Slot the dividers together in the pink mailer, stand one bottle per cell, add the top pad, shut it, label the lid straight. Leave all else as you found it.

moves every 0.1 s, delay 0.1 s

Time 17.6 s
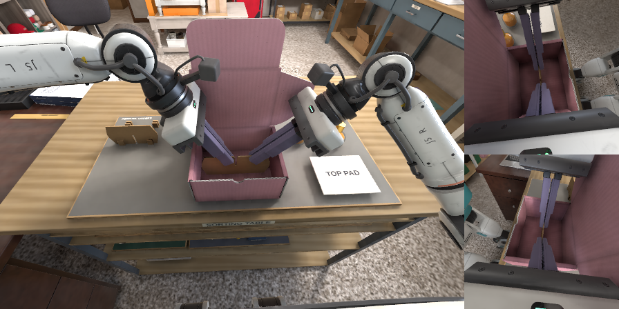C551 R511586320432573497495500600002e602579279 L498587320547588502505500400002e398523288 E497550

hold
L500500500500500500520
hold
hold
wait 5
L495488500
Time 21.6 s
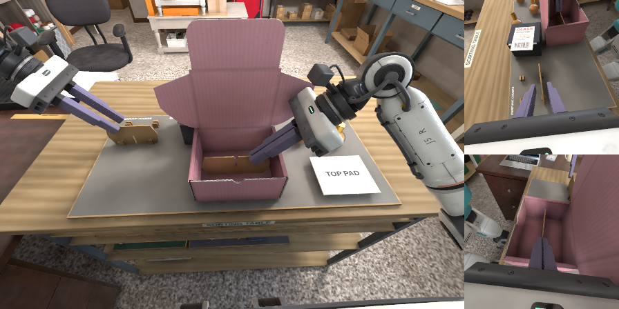C551 R511586320432573497496500600002e602579279 L427585346561579503504500400030e377534270 E497550

L502506500e500501501
Le500501501
hold
hold
hold
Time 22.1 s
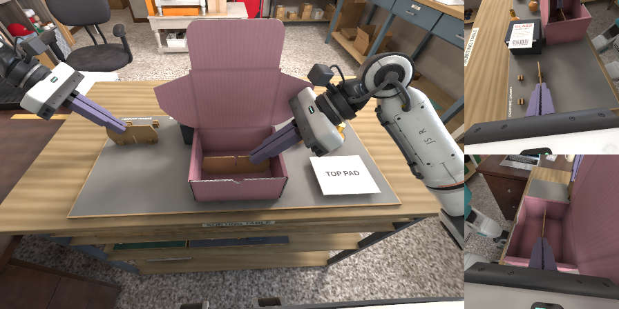C551 R511586320432573497496500600002e602579279 L428587346561579503504500400002e377534270 E497550

hold
hold
L500488500
L501476498500498500500
L506474487500494500500
L512477475500489500500
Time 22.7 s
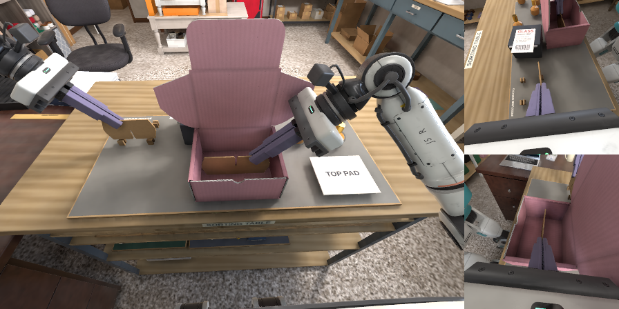C551 R511586320432573497495500600002e602579279 L429579344561579506509500400002e375532266 E497550

L520477465500485499500
L527475459499483499500
L534474458499482499500
L539474462499481499500
L545476469499480499500e497488488
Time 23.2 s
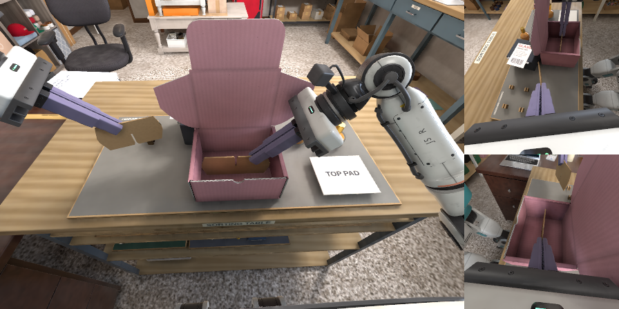C551 R511586321432573497495500600002e602579279 L443567325557579524538501407002e366530248 E497550

L550480476499479500500
L552483481499479500500
L550486485500478499500
L548490489500476499500
L546494492500475499500
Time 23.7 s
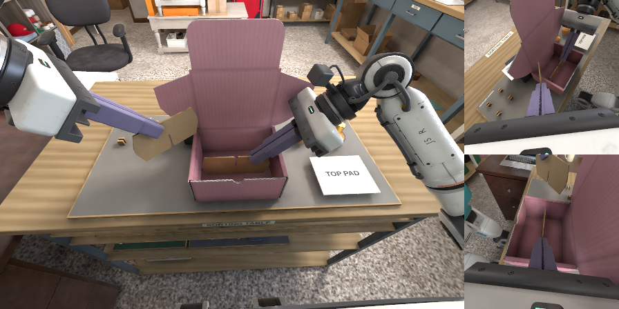C551 R511586320432573497496500600002e602579279 L472557313540579546575501434002e374515260 E497550

L544497495499474499500e557453549
L543502500499471499500e573451546
L542507504500469499500e586458541
L539513508501469499500e590471533
L533516509501471499500e581484522
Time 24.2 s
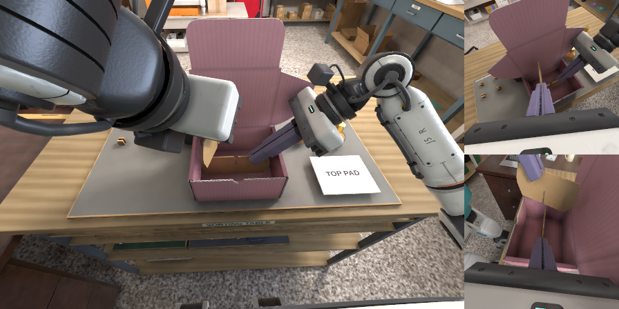C551 R511586320432573497496500600002e602579279 L495559314510579561598501483002e415492284 E497550

L522517507500479499500
L512516504500488499500
L504514502500495499500
L501511500
L500505499
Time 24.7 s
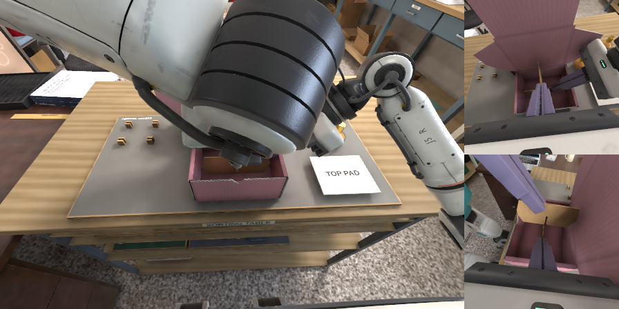C551 R511586320432573497496500600002e602579279 L502567317497579562600500505002e433492288 E497550

hold
hold
L500502499
L501505499
L501507499
L500509499
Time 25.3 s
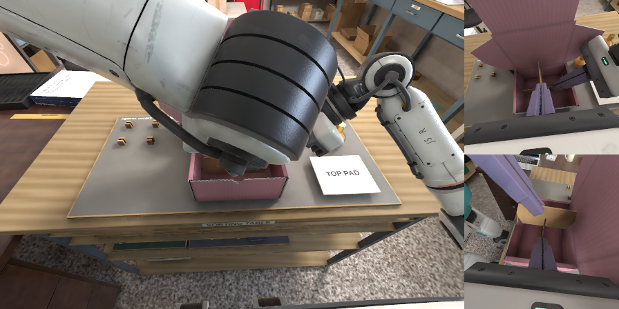C551 R511586320432573497496500600002e602579279 L502569316497579562600500505002e434493289 E497550

L500511500
L500512500
L500515500
L500518500
L500519500
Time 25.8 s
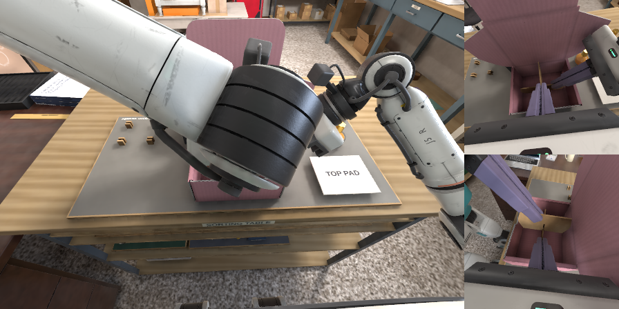C551 R511586321432573497496500600002e602579279 L502575316497578562600500505002e436496292 E497550

L500518500
L500517500
L500515500
L500514499e505504502
L500512499
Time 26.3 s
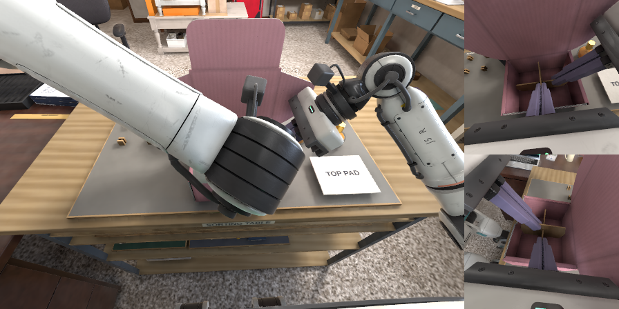C551 R511586320432573497496500600002e602579279 L502584316497579562600500505002e438500294 E497550

L500507500
hold
hold
L500500500
hold
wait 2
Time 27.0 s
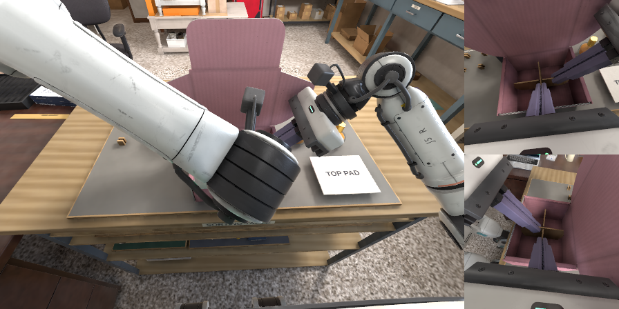C551 R511586320432573497495500600002e602579279 L502586316497579562600500505002e439501294 E497550

hold
hold
hold
hold
R500500500500500500520 L500500500500500500520
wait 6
R504494500 L500493496
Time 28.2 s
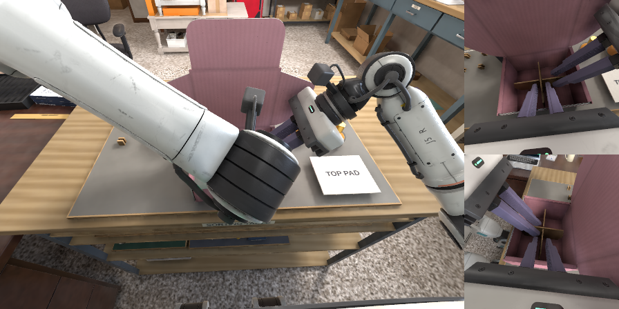C551 R511586320432573497495500600022e602579279 L502586316497579562600500504022e439501294 E497550

R511483501500500500526 L500483489500500500526
R518474500 L496479489500503500500
R521471497 L491481496500507500500
R526475498500501501500 L478483506500512501500
R534483502500502501500 L464481514500517501500
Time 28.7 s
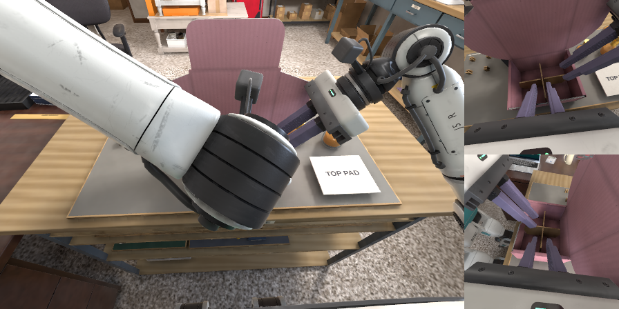C551 R520575320432573497496500600046e608572280 L499578313502579562600500497047e427496290 E497550

R539490507500504502500 L455480519500520500500e409506469
R540496512500506503500 L450481521500520500500e408515456
R539503522500510505500 L448483521500519501500
R537508534501514507500e512507477 L448485522500518500500
R535511540502516508500e506510480 L448487526500517499500
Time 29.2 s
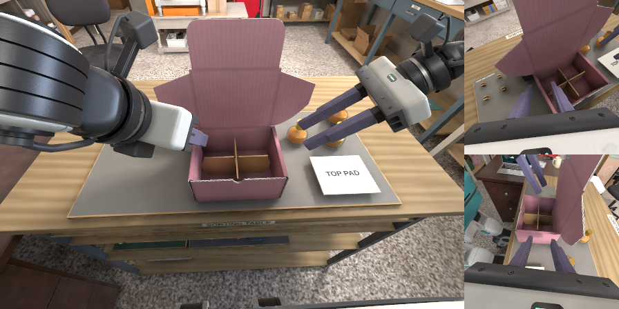C551 R541572328427568507509500600048e618572268 L473567323524579557592500461048e381507266 E497550

R532513542502516509500 L449489528501518499500
R523512535501514507500 L456492530501519499500
R510510524501510504500 L466495533501519498500
R500508514501506502500 L483497535501519498500
R494507507 L500499536501519498500
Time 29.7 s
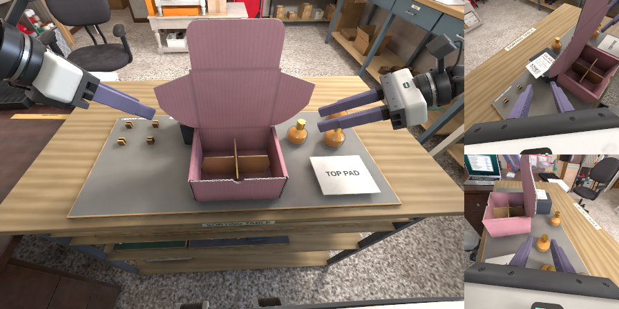C551 R553578346423557527533500594048e618576263 L450563340545577546573497432048e370519255 E497550

R495506503 L519501537501520498500
R498502501 L534504537501520498500
L546506534502517498500
L552509529502514499500e541504546
L556511523502511500500e542502539
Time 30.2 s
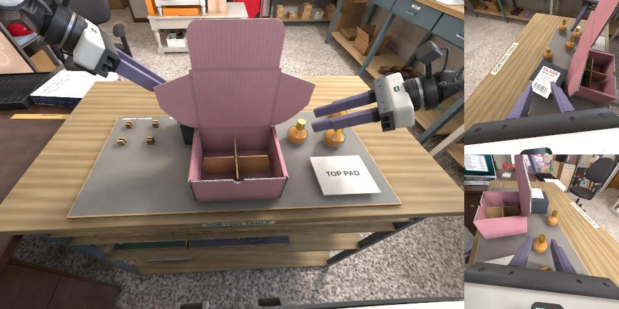C551 R551580347423557528534500594048e617577263 L466565359562574527545495411048e388521280 E497550

L558513518503508500500e541504533
L558515514503506500500e540507528
L558516512503505501500e541505523
L552516509503503501500
L541516506503501501500
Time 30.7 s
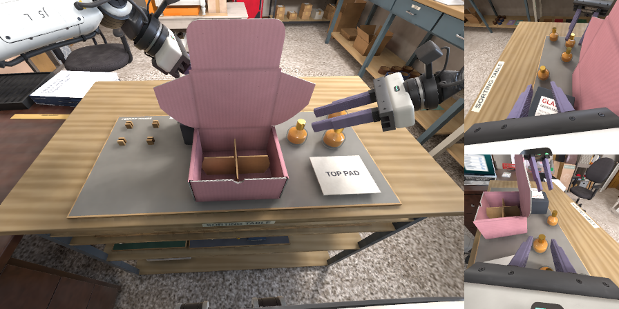C551 R551579347423557528534500594048e617577263 L498572368565573520531498405048e411524295 E497550

L526513505
L514510503501500500500
L506506502
hold
L500500500
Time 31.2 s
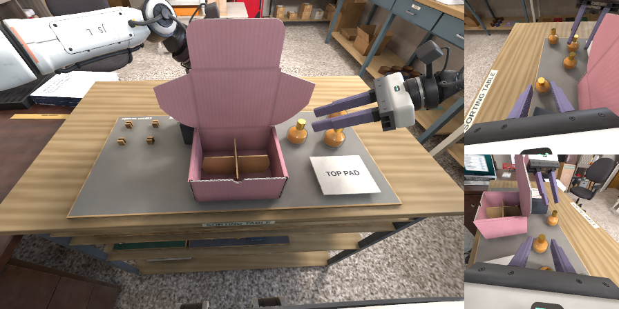C551 R551579347423557528534500594048e617577263 L509578370565573521530500405048e417526298 E497550

hold
hold
R495504502
R488509504
R485512505
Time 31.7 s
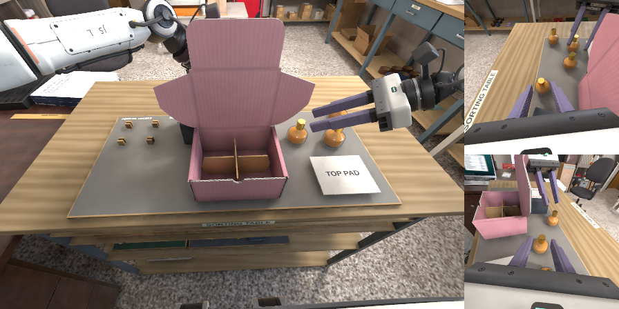C551 R549581348423557528534500594048e616578264 L509578370565573521531500405048e417526298 E497550

R486511505
R489509505
R491507504500500500464
R494504502
R497502501
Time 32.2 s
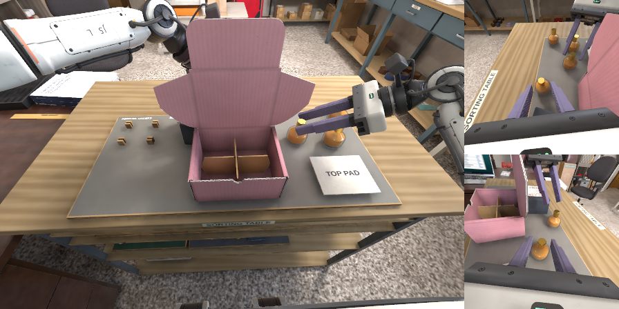C551 R543586350423557528534500594048e613580266 L509578370565573521531500405048e417526298 E497550

hold
hold
hold
hold
hold
R502487498
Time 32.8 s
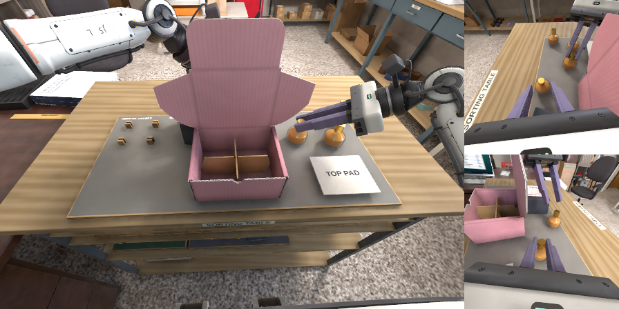C551 R543586350423557528534500594021e613580266 L509578370565573521531500405048e417526298 E497550

R506473495
R514462489
R519457484
R517460481500499500500e511485499
R509466480500498500500
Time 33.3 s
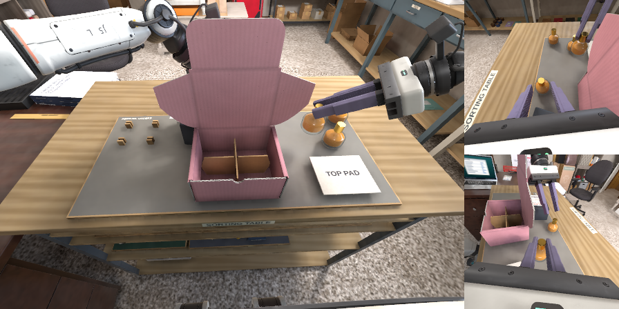C551 R550567343423558528534500594021e618572266 L509578370565573521531500405048e417526298 E497550

R496470475
R484472469
R471477470
R461483476
R451491485
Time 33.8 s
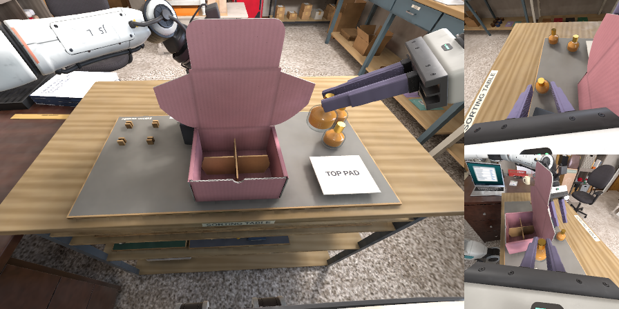C551 R539553329423558527533499594021e621568267 L509578370565573521531500405048e417526298 E497550

R444497492e478504528
R441502497500500501500e471507532
R440506501
R441509504500501501500
R442510506
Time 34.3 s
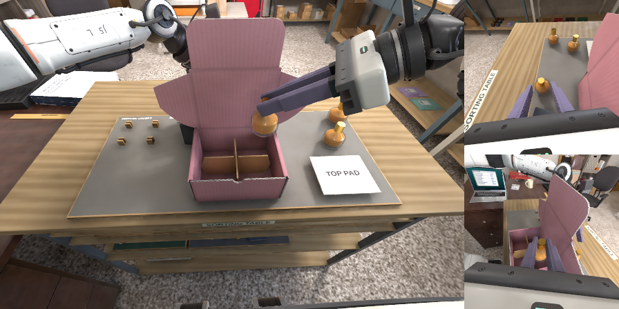C551 R507555327423558527533500594021e605570284 L509578370565573521531500405048e417526298 E497550

R448510506
R458511506
R475512505
R489511503
R497508502
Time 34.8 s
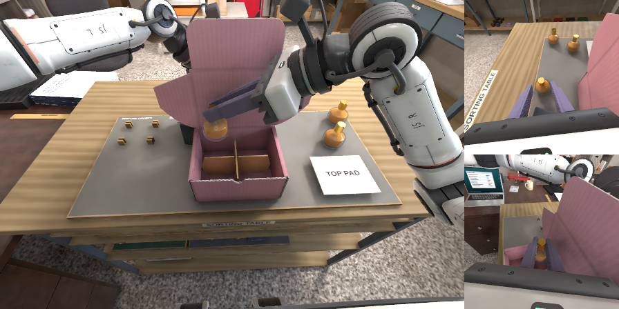C551 R488561329423557527533500594021e592573291 L509578370565573521531500405048e417526298 E497550

hold
hold
hold
R501512500
R501525500
R500529500
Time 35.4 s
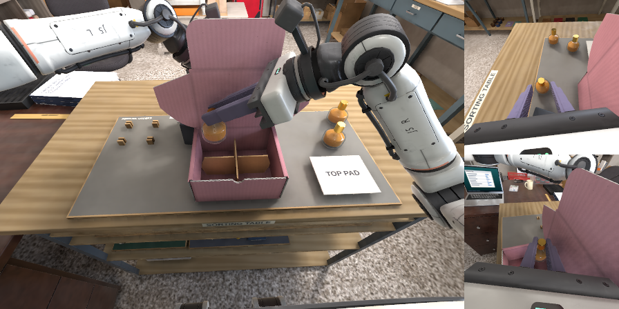C551 R488564329423557527533500594021e593574289 L509578370565573521531500405048e417526298 E497550

R500527500 L501501501
R500524500 L507507503
R501521500 L514514504
R501518500e501510490 L516515504
R500516500 L513513504
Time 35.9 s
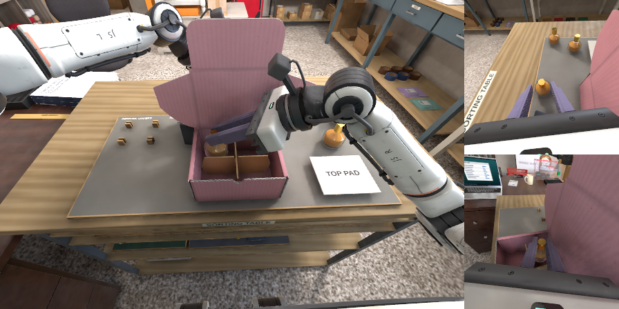C551 R488579330423557527534500594021e596582281 L513582371565573521530500405048e422529299 E497550

R500514500 L510510503
R500512500500500500514 L508508503500500500464
R500507499 L505504502
L502501500
hold
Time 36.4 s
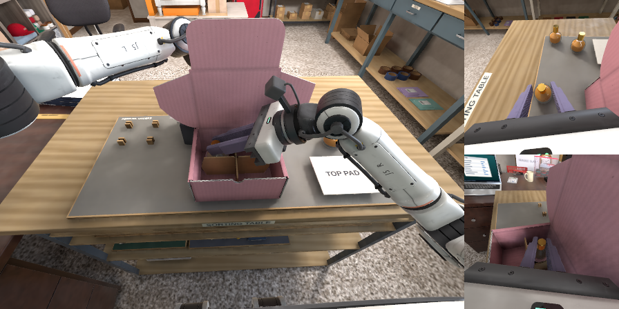C551 R488585329423557527533500594031e596585278 L517586372565573520530500405048e426531300 E497550

hold
hold
hold
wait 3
R509490497 L499482500
R519481494500500500513 L495464499500499500500
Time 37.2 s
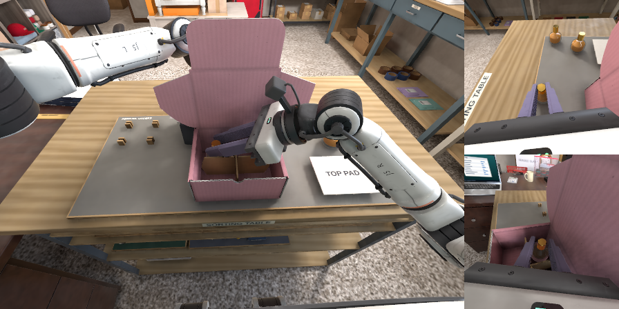C551 R488585329423557527533500594035e597584278 L517586372565573520530500405021e426530300 E497550

R530476491500500499500 L485455496
R539475491499500498500 L473456493500499500500
R547478493498500497500 L458462490500498499500
R553482494498500496500 L448470486500497500500
R557489497498500494500 L442479484500498500500e452488475
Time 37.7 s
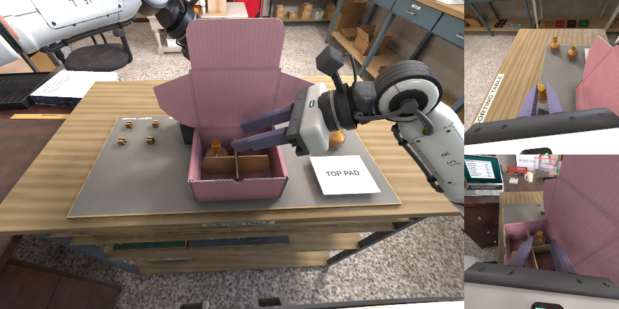C551 R509572325425560527534500594048e614573272 L502564369564573523534500406021e409519293 E497550

R559495501497499493500 L440486482499498500500
R559499508497499492500 L439491481499498500500
R558503513497500492500e516483486 L439492479499498500500
R557505517497500494500e512488487 L440492475500498500500
R556506520498500496500e510490488 L444492471
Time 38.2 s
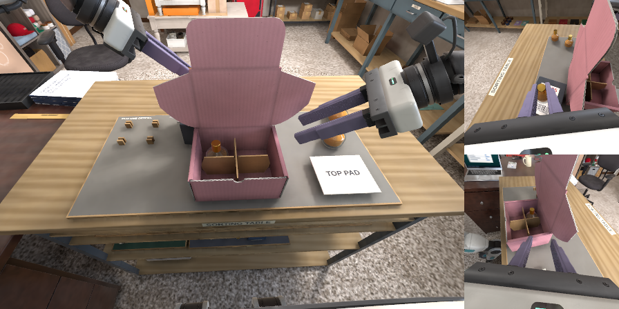C551 R541570329433570524534500594048e626563262 L469556358563573526539500408021e384518275 E497550

R556507522e507492491 L456490465499499500500
R555508522500500498500e505493495 L469489460
R552509521e502495500 L486489456
R546508520 L501491454500499501500
R531508515 L518494460
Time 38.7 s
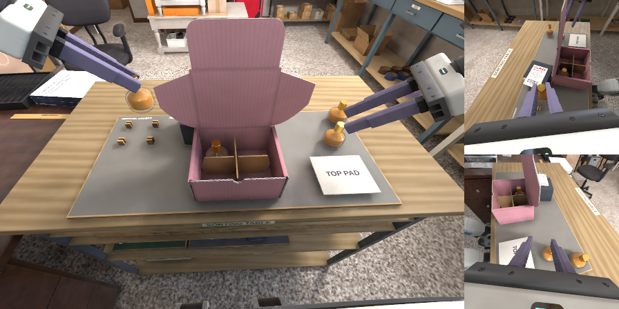C551 R568573339435572523533500594048e628560260 L452551339563573528540500408021e372519258 E497550

R515509510 L532497469499499500500
R503510507 L546502480
R497509504 L558506489e516483525
R497505502 L563509498500500499500e525479534
L563510504
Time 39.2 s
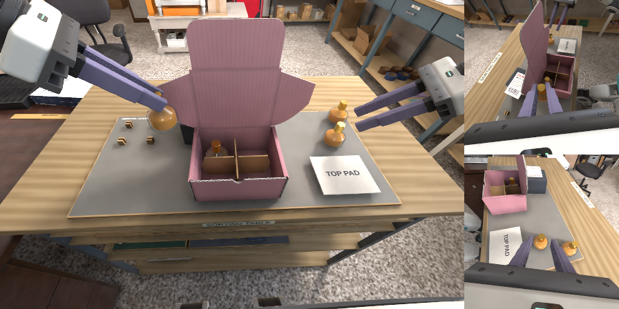C551 R576578344435573523533500594048e627561261 L475551324561574529542500409021e376513263 E497550

R500500500 L563512508
L562513511
L557513511
R500500500 L549513511e541489528
L531513508e528494517
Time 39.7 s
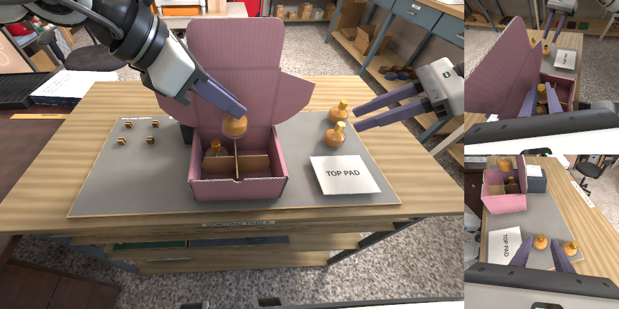C551 R575578345435573523534500594048e627561261 L508558329562573528542500409021e399505283 E497550

L513511504e512500508
L503506502e503503503
L500502501
hold
hold
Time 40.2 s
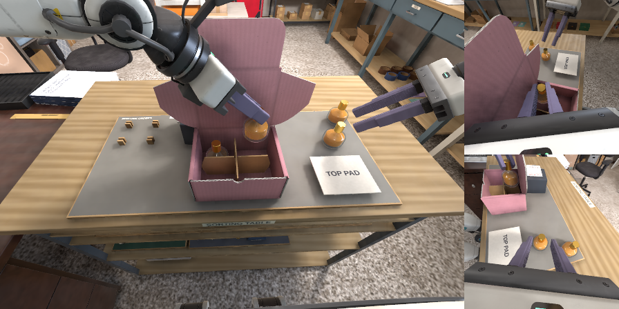C551 R575578345435573523534500594048e627561261 L514562330562573529542500409021e402506285 E497550

hold
hold
L500512500
L500524500
L500529500
R499501500 L500527500
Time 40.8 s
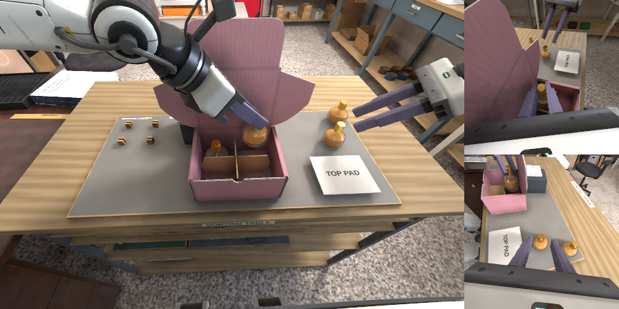C551 R575578345435573523534500594048e627561261 L514569331562573529542500409021e402509287 E497550

R493507502 L500524499
R488514504 L500521499
R487515505 L500518500
R488513504 L500516500
R490510503 L500513500e502502502
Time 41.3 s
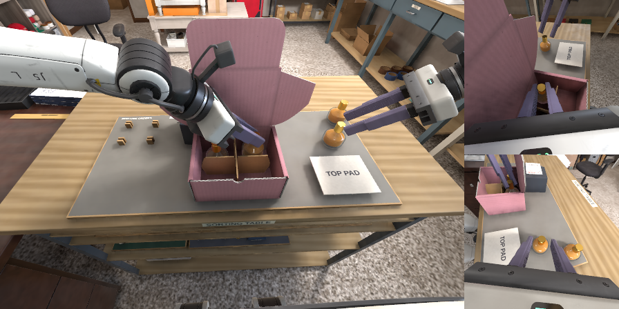C551 R571583346435573523534500594048e625564262 L514581331562573529542500409021e403514289 E497550

R493508502500500499464 L500512500500499500514
R496505501 L500507500
L500502500500500500500
hold
hold
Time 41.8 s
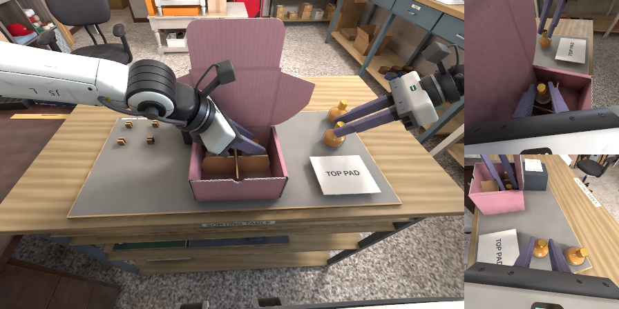C551 R568586347436573523534500594021e624565263 L514585331562573529543500410035e404514290 E497550

hold
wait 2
R499490499500498500500 L492488496
R495480496500496500500 L484476493500500501495
R483473487500491500500 L476467488499502505500
R472471479500486500500 L471463485498505509500
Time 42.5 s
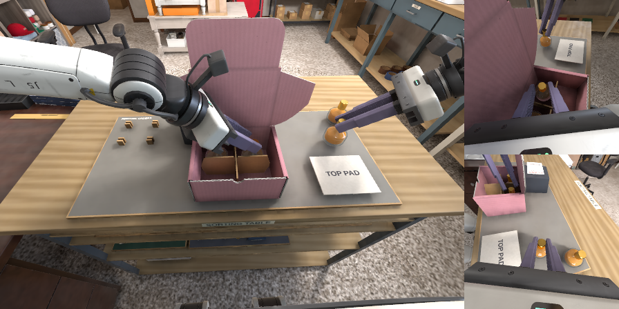C551 R566581346435573520529500596021e623563266 L509579329561574529543500410035e398510285 E497550

R465469474500485500500 L466458486497507513500
R460469472500487501500 L461455489496509516500
R458472471500490501500 L459454493495510517500
R456476471500492501500 L459456499494510518500
R453480471500493501500 L462461506494511520500
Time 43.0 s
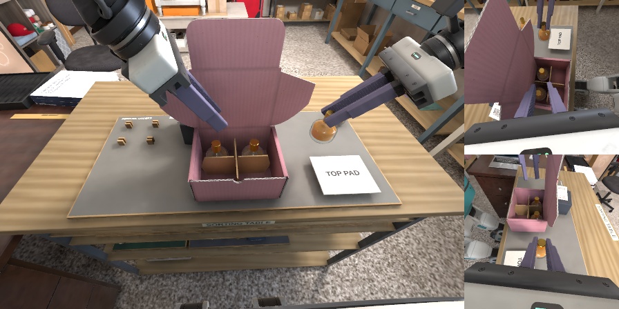C551 R548566332432573506508500600021e619561274 L491557323545588518530504405030e394502277 E497550

R452485472499493500500 L465467513495512521500e531476507
R451491473499494501500 L467472524495511521500
R451495474500495501500e478506519 L470476532496510518500
R458499478e479506516 L478486527497507513500
R467501483 L486498518498504509500
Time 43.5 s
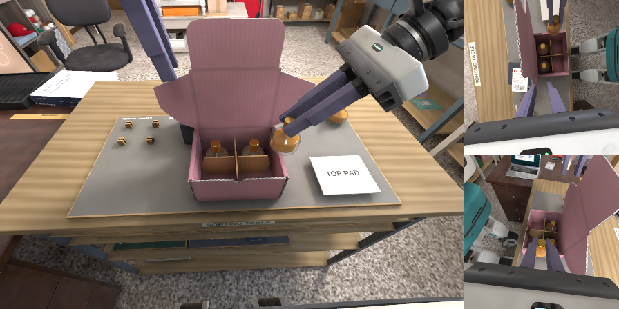C551 R519559315432574497495500600021e607562286 L471538334512599502508501400030e413492283 E497550

R481505490 L494506509499502505500
R492508496 L499509503
R498507499 L501507501
hold
L500500500
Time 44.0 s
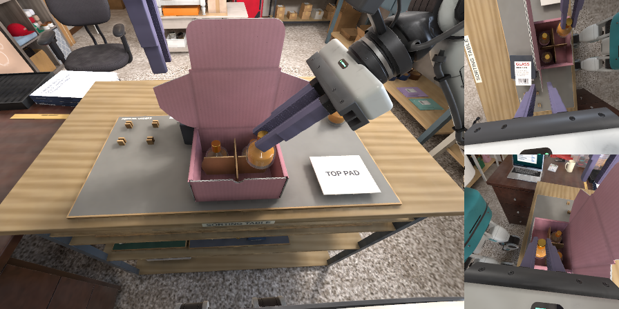C551 R511562312432573497495500600021e605564287 L469541337506600500505500400030e415493284 E497550

hold
R501501500
R501512500
R500523500
R500528500
R500527500
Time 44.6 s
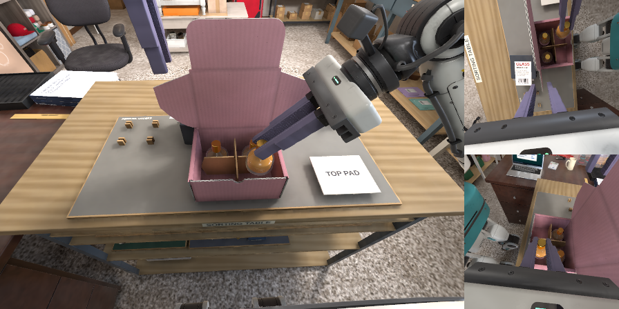C551 R511571312432573497495500600021e607569283 L469541337506600500505500400030e415493284 E497550

R500524500
R501521500
R500518500
R500516500
R500514500
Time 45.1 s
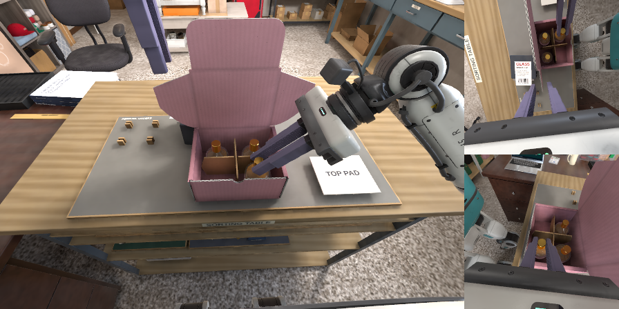C551 R511581312432573497495500600021e609573278 L469541337506600500505500400030e415493284 E497550

R500511500500500500514
R500507500
hold
hold
hold
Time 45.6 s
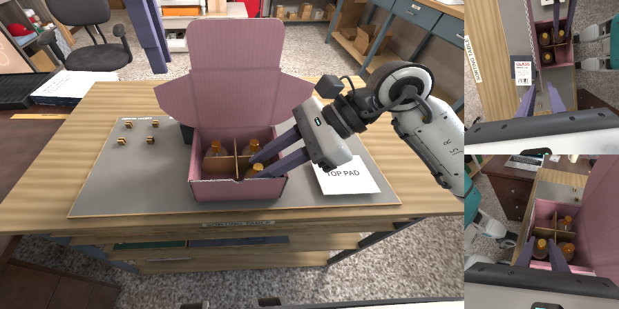C551 R511586312432573497495500600035e609575276 L469541337506600500505500400030e415493284 E497550

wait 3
R508488501
R517476501500500500513
R525468503
R529465506500501501500
R533470513501502501500
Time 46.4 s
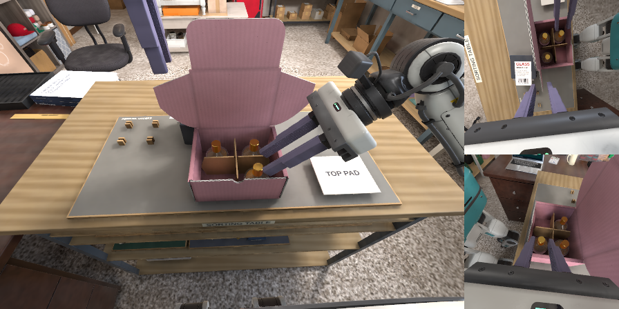C551 R520574313432573497496500600048e614568276 L469541337506600500505500400030e415493284 E497550

R537480520502504500500
R543490527502507500500e514492487
R548497533502511501500
R551503536502515503500
R551505538502519504500
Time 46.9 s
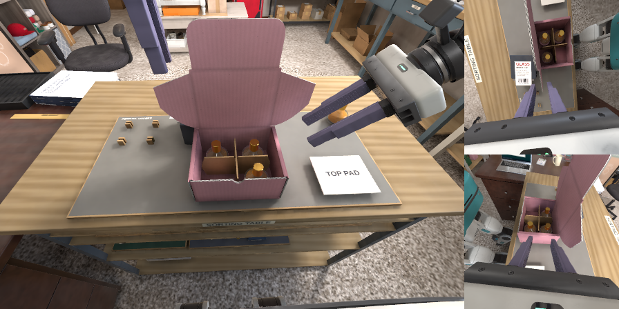C551 R543567327430571509510496599048e623563267 L469541337506600500505500400030e415493284 E497550

R549507539501520504500
R548509540500520504500
R549511541500520503500
R549512540500519503500
R547512539500519503500
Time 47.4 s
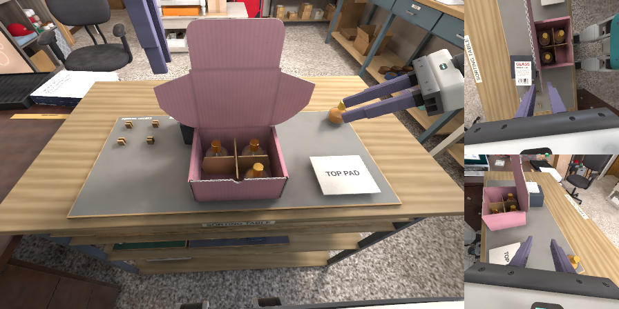C551 R571572349433566536546498589048e628562259 L469541337506600500505500400030e415493284 E497550

R543512538500518502500
R529512530501514502500e496506504
R515510521501510501500e496507503
R503508513
R496507508500502500500
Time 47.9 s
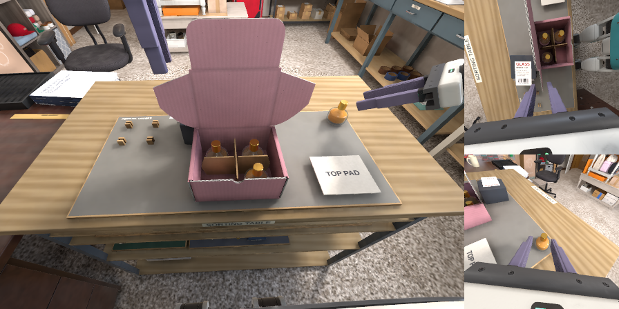C551 R587577365442563552567500575048e626564260 L469541337506600500505500400030e415493284 E497550

hold
R498501501
hold
hold
R494506505
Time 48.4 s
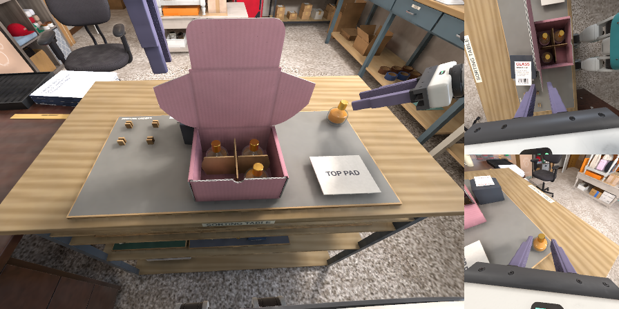C551 R586579366442563552567500574048e625564261 L469541337506600500505500400030e415492284 E497550

R488512509
R487513510
R489511509
R491509508
R493507506500500500464
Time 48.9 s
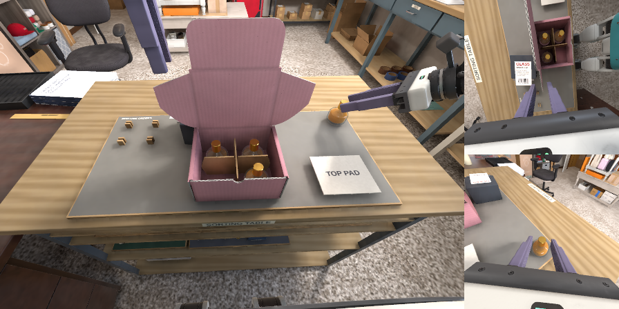C551 R580584370442563552567500574048e622568265 L469541337506600500505500400030e415492284 E497550

R496504503
hold
hold
hold
hold
